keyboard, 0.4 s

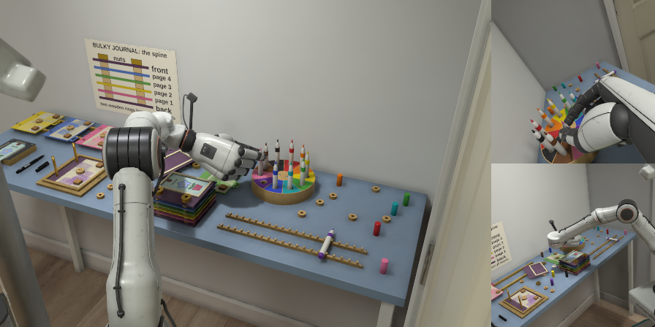R 29 706 1205, 70 49 52, 59 0 -80, 0, tips 30 53 178, 31 81 177, 8 57 91, -14 53 84, -30 53 77. Base. Camera 811, 0 52 86, 100 0 0

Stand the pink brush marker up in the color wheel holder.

> f7
